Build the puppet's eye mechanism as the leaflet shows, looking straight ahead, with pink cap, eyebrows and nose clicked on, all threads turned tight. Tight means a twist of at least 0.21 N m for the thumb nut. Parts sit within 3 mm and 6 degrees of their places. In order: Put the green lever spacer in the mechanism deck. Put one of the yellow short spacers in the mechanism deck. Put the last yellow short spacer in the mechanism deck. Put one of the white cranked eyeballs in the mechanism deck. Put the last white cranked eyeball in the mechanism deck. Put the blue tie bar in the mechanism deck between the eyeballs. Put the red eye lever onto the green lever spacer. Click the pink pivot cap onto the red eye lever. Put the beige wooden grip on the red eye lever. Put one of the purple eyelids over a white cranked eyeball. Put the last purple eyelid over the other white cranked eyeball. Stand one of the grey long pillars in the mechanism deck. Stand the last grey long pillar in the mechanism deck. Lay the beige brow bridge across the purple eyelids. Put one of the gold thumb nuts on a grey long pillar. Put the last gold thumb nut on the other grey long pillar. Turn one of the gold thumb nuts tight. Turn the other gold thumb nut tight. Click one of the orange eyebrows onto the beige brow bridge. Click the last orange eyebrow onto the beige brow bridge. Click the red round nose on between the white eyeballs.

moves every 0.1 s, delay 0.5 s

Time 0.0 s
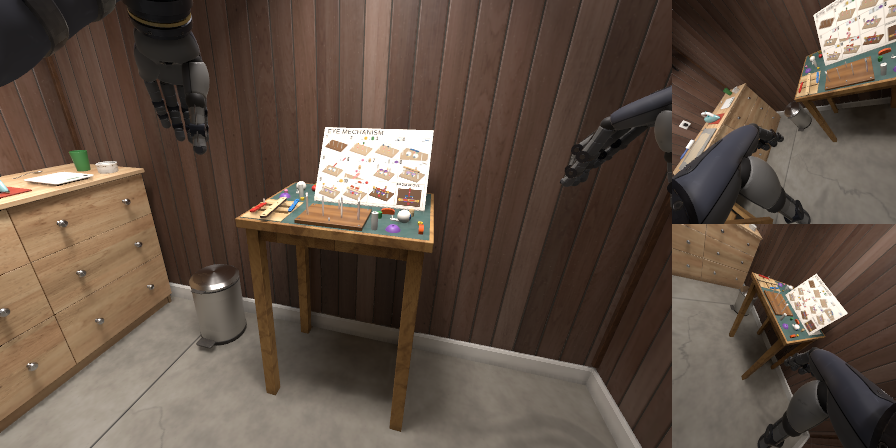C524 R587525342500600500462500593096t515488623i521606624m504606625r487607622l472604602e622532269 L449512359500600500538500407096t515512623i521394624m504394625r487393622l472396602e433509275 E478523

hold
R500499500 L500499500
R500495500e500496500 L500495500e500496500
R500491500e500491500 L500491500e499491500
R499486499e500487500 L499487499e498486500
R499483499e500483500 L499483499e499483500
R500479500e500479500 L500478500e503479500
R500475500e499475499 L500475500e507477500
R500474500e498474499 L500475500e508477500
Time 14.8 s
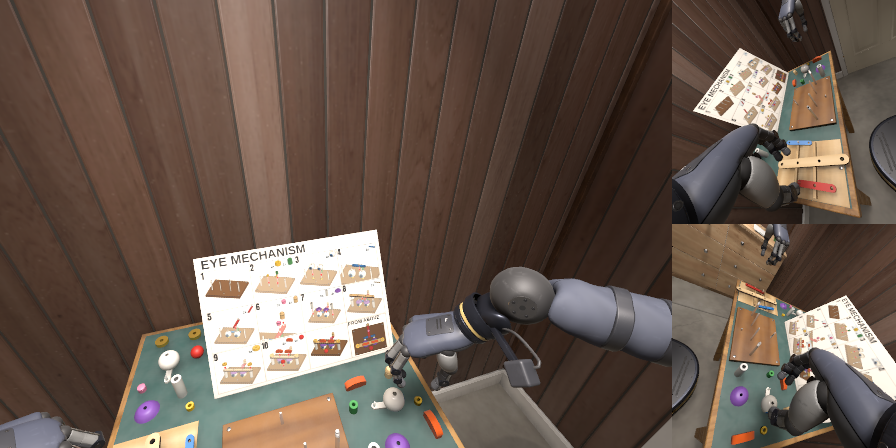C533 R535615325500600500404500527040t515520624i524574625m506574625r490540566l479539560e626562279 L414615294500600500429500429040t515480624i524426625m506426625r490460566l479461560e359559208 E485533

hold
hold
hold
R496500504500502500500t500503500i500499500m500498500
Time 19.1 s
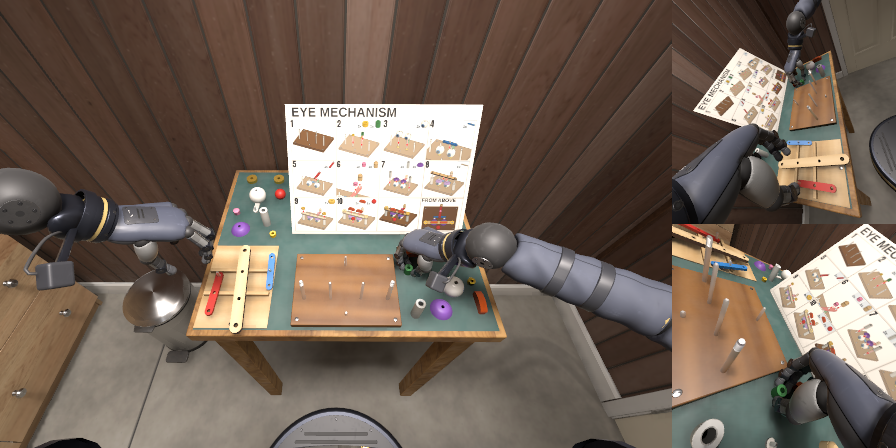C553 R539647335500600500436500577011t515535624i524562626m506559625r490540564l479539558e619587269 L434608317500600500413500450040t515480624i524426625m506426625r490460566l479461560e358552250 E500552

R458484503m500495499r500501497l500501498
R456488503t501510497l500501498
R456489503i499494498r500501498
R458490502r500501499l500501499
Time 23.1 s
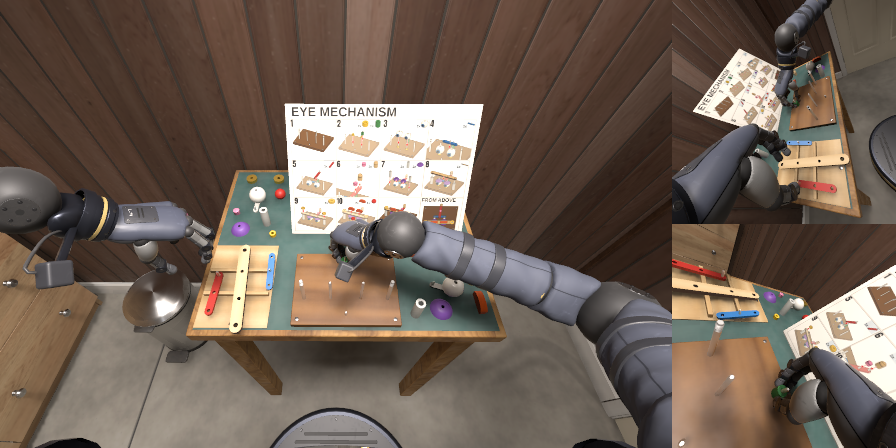C553 R503643337500600500436500577011t514535625i524561626m506559626r490543556l478541551e593599288 L435608318501600500412501453034t515477624i524429625m506429625r490460566l479461560e359552252 E500552

Ri500504500r500498506 L521530538500522500500t501483494i499509498m500508497r500499498l500499498
R500498499t501496500i500502500r500499503l501497504 L521530538500522500500t499510503i500496502m500497502r500500501l500500501
R500489499r500498505l501499504 L520530539501521500500
R502477500r500499505l501499504 L519530538501521500500
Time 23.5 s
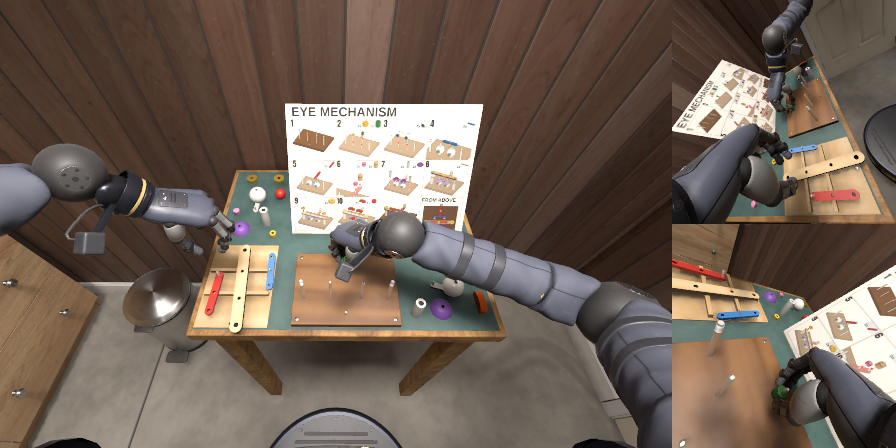C553 R503643337500600500436500577016t514532625i523564626m506562626r490543556l478541551e593599288 L441614329500600500404500473024t516472624i524433625m506433624r490460566l479461560e363557265 E500552

R511469497500499500500l500501503 L518529535501520500500
R522467492500496500500l500500502 L516526531501518501500
R533472487500494500500 L511521520501512501500t500501500
R540478485500493500500 L506516510501506500500
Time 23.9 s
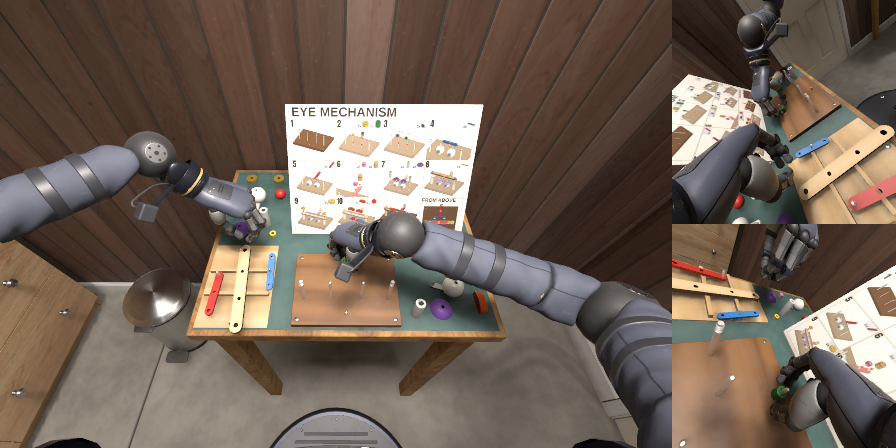C553 R503642337500600500436500577029t515525625i523568626m506569626r490542561l478539555e593599288 L450627346500600499400500506011t516463622i523438625m506437624r490460565l478461559e376566288 E500552

R542482484499493500500e541472477 L501510504
R541483484499493500500
R541482484500492500500
R542482485500492500500
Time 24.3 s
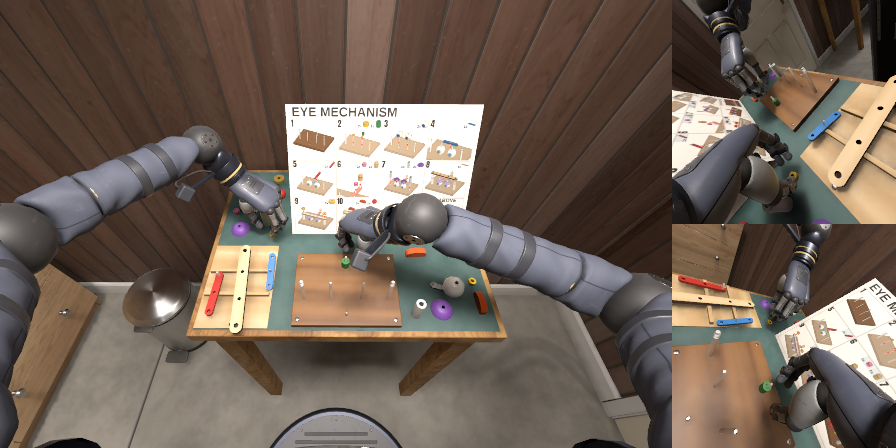C553 R512628334500600500433500574029t515525625i523568626m506569626r490541566l478539559e602592286 L458640360500600499406500535022t515472624i523434626m506434625r490460566l478461560e401575305 E500552

R542483485499493500500
R542483485499493500500
R541483484500492500500
R540483485500492500500
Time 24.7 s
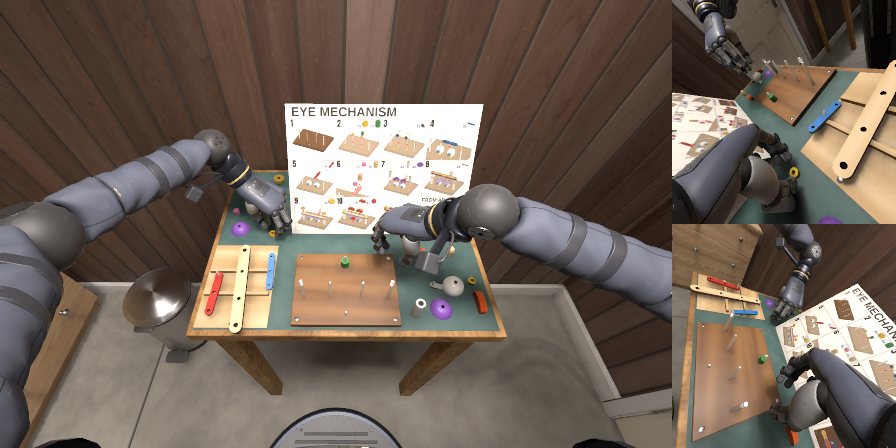C553 R527621328500600500426500567029t515525625i523568626m506569626r490541566l478539559e615583279 L459643361500600500407500536023t515472624i523434626m506434625r490460566l478461560e403576307 E500552

R535486487499494500500
R528489490499495500500
R516494494
hold
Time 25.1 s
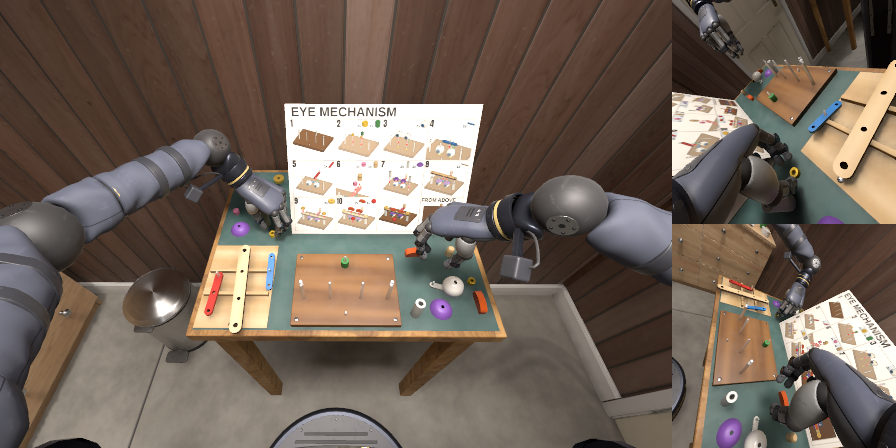C553 R545614321500600500419500558029t515525625i523568626m506569626r490541566l478539559e628569263 L459643361500600500407500536023t515472624i523434626m506434625r490460566l478461560e403576306 E500552

R500500500
hold
hold
L500505500e502499501
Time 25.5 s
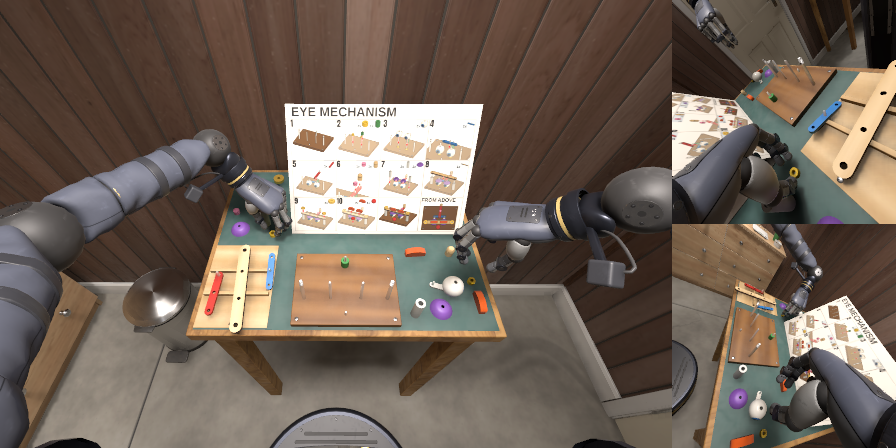C553 R559608316500600500414500551029t515525625i523568626m506569626r490541566l478539559e634557248 L459643362500600500407500536023t515472624i523434626m506434625r490460566l478461560e403576307 E500552

L500511500e503500501
L500512500e504504501
L500509500
L500505500
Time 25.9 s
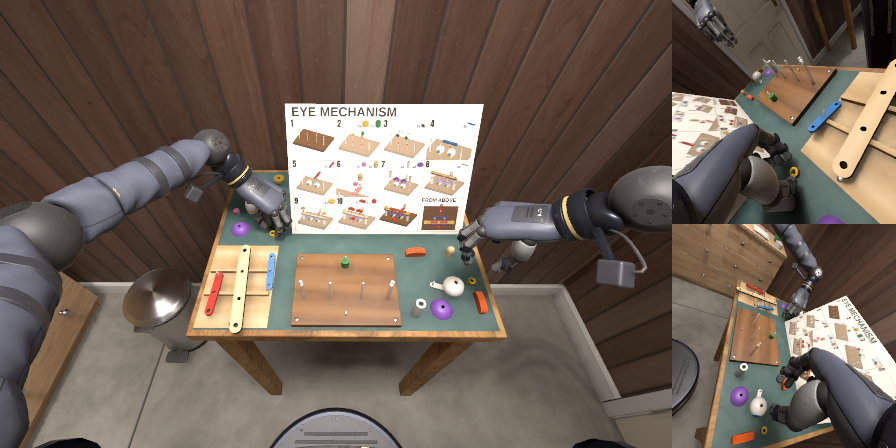C553 R560608316500600500414500551029t515525625i523568626m506569626r490541566l478539559e634556246 L459643361500600500407500536023t515472624i523434626m506434625r490460566l478461560e403576306 E500552

hold
hold
hold
Lt500497500i500504500m500503500
